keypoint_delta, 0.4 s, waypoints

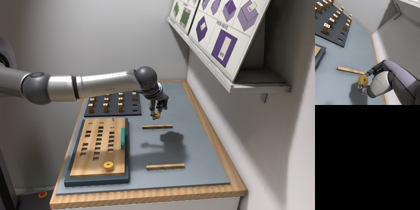R 10 451 780, 0 100 0, 50 0 87, 13, tips 13 21 104, 12 56 105, 6 37 53, -8 36 47. Base. Camera 552, 1 47 88, 100 -3 0

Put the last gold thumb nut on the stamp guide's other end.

R429509521516500509484500491t501510498i501490497m500500500r500499501
